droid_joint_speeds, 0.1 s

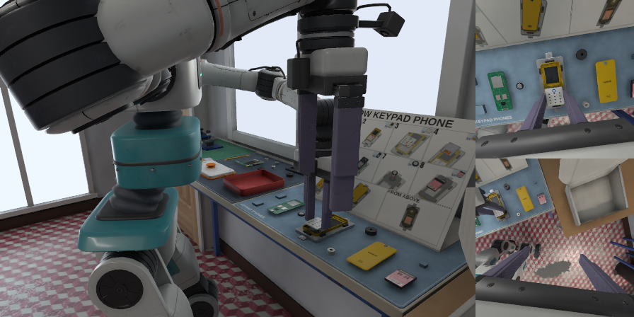R joints 118 89 -95 123 -77 109 -144, 312 -400 1033, 0 0 -100, 0 -100 0, 128. L joints 80 -6 -97 74 -98 82 -70, 412 -102 818, 0 0 -100, 47 -88 0, 43. Torso joints 357. Base. Camera 171 -805 1187, 7 96 -28, 100 -8 -3

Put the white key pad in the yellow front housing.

[0.00, 0.00, 0.00, 0.00, 0.00, 0.00, 0.00, 0.00, -0.03, -0.01, -0.03, -0.03, -0.02, -0.03, -0.02, 0.69, 0.000, 0.000, 0.000, 0.00]
